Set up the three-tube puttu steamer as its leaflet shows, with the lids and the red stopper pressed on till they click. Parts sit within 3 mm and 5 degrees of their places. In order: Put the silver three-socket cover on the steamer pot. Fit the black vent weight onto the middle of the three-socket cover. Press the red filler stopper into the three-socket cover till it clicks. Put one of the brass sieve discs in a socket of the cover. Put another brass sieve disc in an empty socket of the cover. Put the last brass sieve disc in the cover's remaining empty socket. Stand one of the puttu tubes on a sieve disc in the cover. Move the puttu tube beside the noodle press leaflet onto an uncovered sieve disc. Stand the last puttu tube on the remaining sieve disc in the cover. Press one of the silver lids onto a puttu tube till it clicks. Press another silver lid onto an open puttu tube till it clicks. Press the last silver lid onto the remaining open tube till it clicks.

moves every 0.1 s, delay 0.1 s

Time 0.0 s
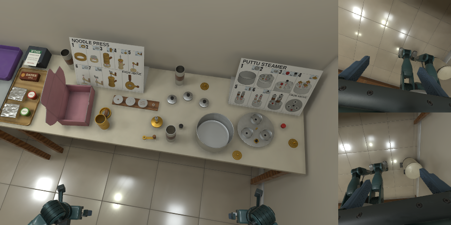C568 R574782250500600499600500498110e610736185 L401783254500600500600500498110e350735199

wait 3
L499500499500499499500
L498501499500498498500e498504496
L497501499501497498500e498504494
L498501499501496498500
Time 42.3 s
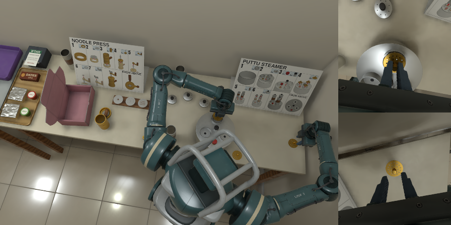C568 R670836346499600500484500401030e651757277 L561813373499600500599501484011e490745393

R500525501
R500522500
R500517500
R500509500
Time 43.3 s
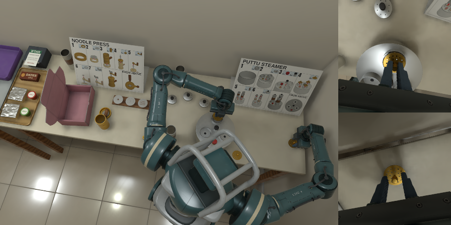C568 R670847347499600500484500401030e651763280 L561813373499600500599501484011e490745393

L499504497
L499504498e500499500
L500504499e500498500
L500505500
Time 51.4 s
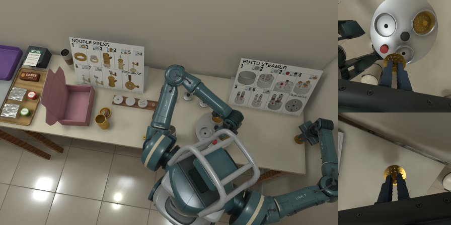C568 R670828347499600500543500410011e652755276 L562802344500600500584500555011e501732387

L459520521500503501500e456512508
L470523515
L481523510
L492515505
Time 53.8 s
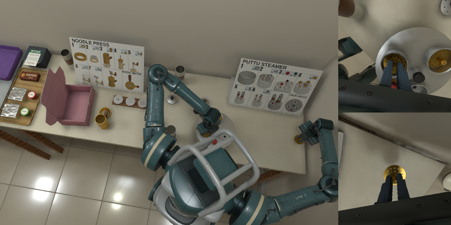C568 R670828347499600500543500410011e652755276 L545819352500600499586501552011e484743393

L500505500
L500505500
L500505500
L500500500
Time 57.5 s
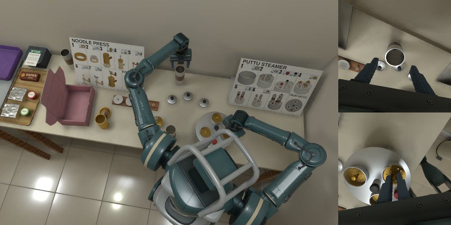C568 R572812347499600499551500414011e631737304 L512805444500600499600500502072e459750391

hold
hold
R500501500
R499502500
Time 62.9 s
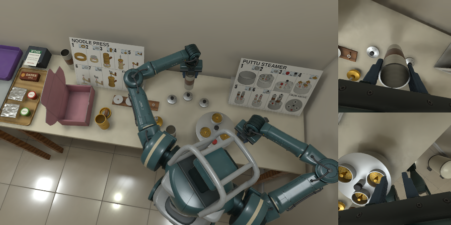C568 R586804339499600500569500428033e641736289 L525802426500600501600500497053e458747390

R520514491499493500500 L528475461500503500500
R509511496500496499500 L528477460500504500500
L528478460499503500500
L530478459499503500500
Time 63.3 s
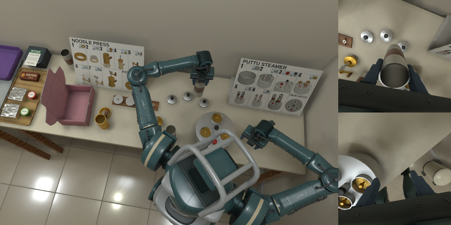C568 R595808334500600500578500437071e646739281 L538791407500600501600500492053e463742390

R500500500 L530481458500503500500e525483499
L530484458500503500500e527482498
L530486458500503500500
L530492458499503500500
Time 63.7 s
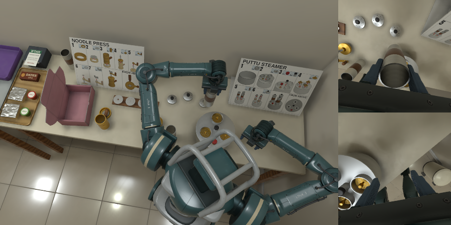C568 R595808334500600499578500437071e646739281 L551783390500600501599500488053e474735390

L529500460499502500500
L522511470499502500500
L513518482
L505515493
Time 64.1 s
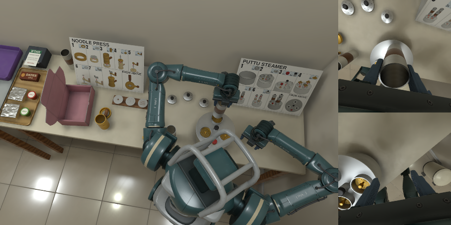C568 R595808334500600500578500437071e646739281 L561784376500600500599500485053e486732389

hold
L500500500
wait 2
L499501500
L499502499
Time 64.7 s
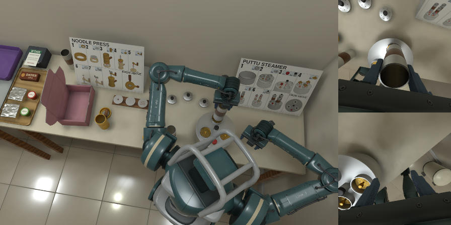C568 R595808334500600500578500437071e646739281 L562788374500600500599500484053e488733390

L499503498
L499503498
L498504499
L498504499e499498499
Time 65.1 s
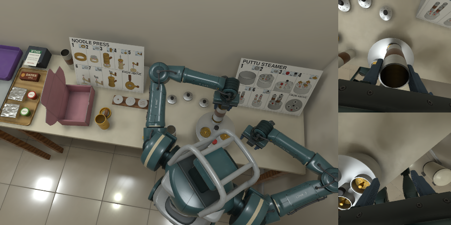C568 R595808334500600500578500437071e646739281 L562788373500600500599500484053e487734390

L499504499
L500504499
L500506500
L500506500
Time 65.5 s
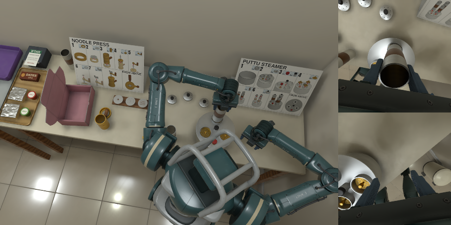C568 R595808334500600500578500437071e646739281 L561790373500600500599500484053e487734390

L500505500
L500505500
L500506500
L500506500
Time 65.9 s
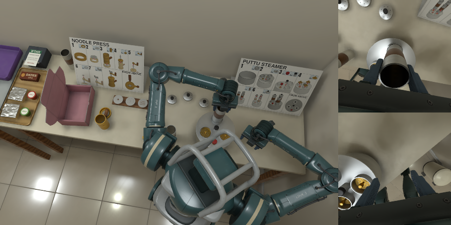C568 R595808334500600500578500437071e646739281 L561793373500600500599500484053e487735391

L500505500
L500505500
L500506500
L500506500
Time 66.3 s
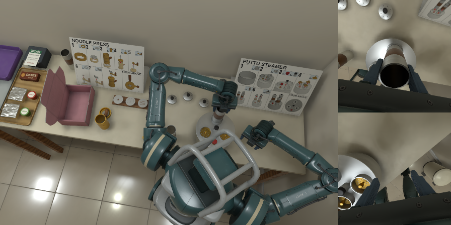C568 R595808334500600500578500437071e646739281 L561796373500600500599500484053e487736391

L500500500
hold
hold
hold
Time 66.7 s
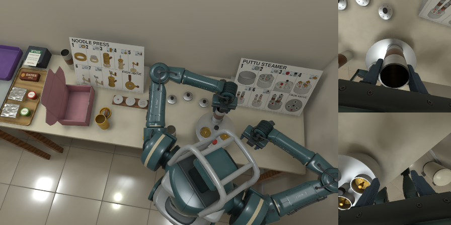C568 R595809334500600499578500437071e646739281 L561796373500600500599500484053e487736391

hold
hold
L500500500500500500515
hold
hold
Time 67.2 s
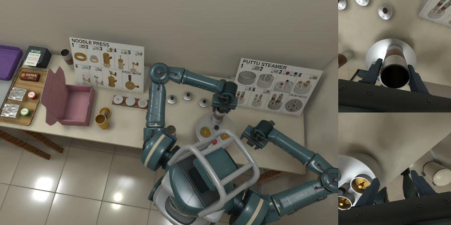C568 R595808334500600500578500437071e646739281 L561796373500600500599500484060e487736391

hold
R503499498 L500496500
R511497494 L500485500
R520495488 L500473500500499500500
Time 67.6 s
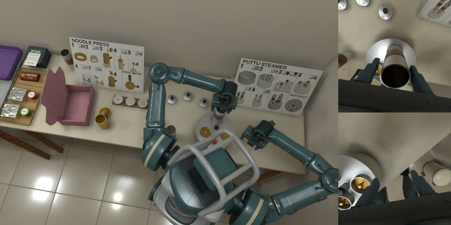C568 R596808334500600500578500437071e646739281 L561795373500600500599500484068e487736391

R529494483 L499463501500497500500
R533496481 L496462505500494500500
R528503484499500500500 L490472514500487500500
R519508489 L484485523500479501504e482493497
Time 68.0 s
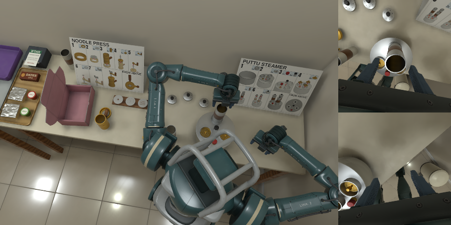C568 R606806328500600500578500437071e651741268 L560782374500600500599500489068e486731389

R509506495 L480494530500473501500e478497498
L478500532500469501500e477501499
R500500500 L478505532500468500500e477504500
L479509531500468500500
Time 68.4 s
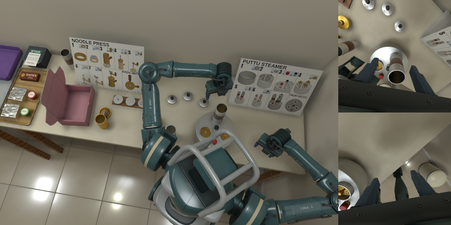C568 R611808325500600499578500437071e652743263 L552778387499600500595500531072e477730388

L480514529500470500500
L482518526500473501500
L487520520500479501500
L492519513500485500500
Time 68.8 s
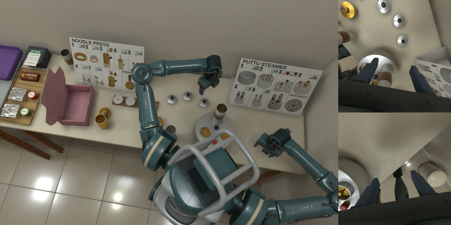C568 R611808325500600499578500437071e652743263 L544783397500600500577500564072e469733389

L497512506500492500500
L499504501
hold
hold
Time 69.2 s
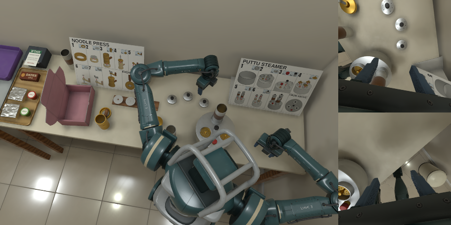C568 R611808325500600499578500437071e652743263 L542788401499600500567501574072e468736389

hold
B499502500
B499504501
B498507501
B497510502
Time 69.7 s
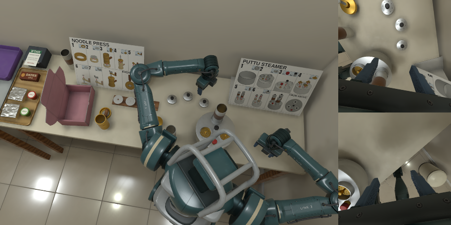C568 R610808325500600499578500437071e652743264 L542788401499600500567500574072e467735389

B495513502
B495515503
B494518503
B493520504
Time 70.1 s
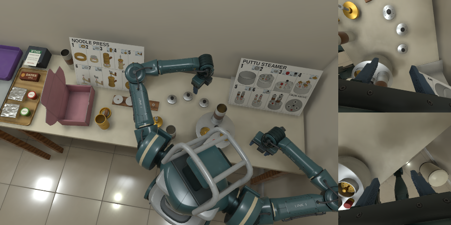C568 R606808327500600499578500438071e647743266 L537788402499600500567500574072e461735391

B492523504
B492525505
B491527505
B490529505
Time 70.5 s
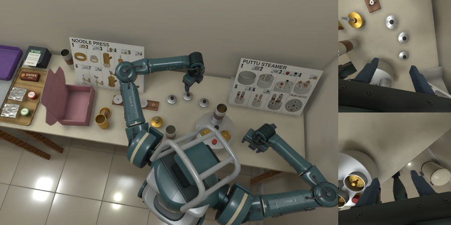C568 R595808331500600499579500439071e637743270 L525788405499600500566500575072e450735392

B490531505
B489533506
B488534507
B488535507
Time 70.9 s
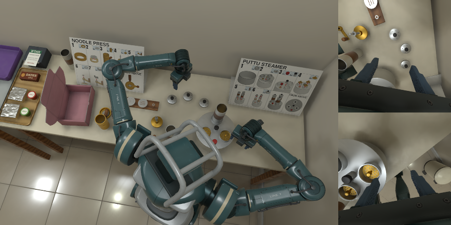C568 R581808336500600499580500440071e624743275 L509788409499600500565500576072e435735395

B488537507
B487539507
B486539507
B486540507
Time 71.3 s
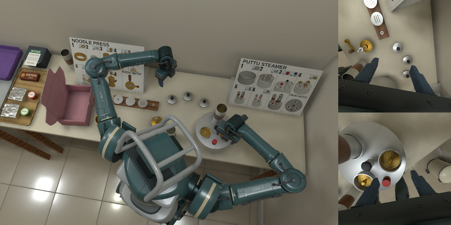C568 R564808341500600499581500442071e608743282 L491788413499600500563501578072e417735397

B486540507
B486541508
B486542508
B487542508
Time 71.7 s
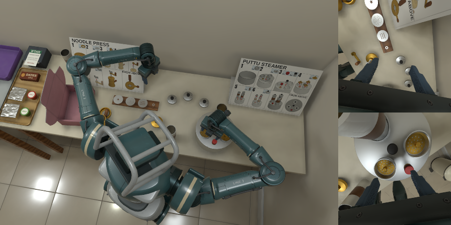C568 R545808347500600499582499443071e591743288 L471788417499600500562500579072e397735400

B486541507
B486541507
B486540507
B487540507
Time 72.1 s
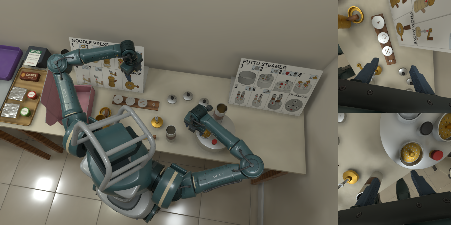C568 R528808352500600499583499445071e573743295 L452788420499600500560501580072e376735402

B487539507
B487537507
L500500500 B488536507
B488535507
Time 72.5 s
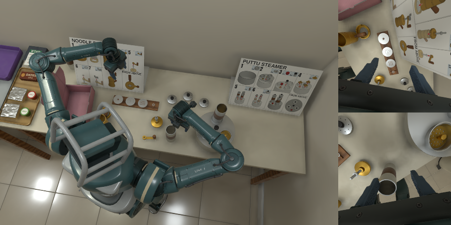C568 R507808357500600499585499447071e556743300 L430788424499600500558500581072e357735403

B489534506
B489532506
B490530505
B490528505
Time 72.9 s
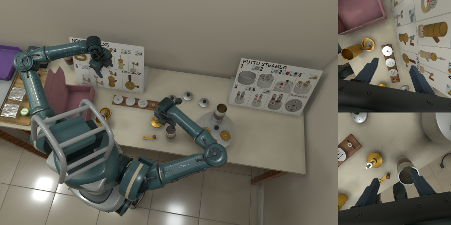C568 R493808360500600499586499448071e541743305 L415788426499600500557500582072e340735404

B491526505
B492524505
B493521504
B494519503
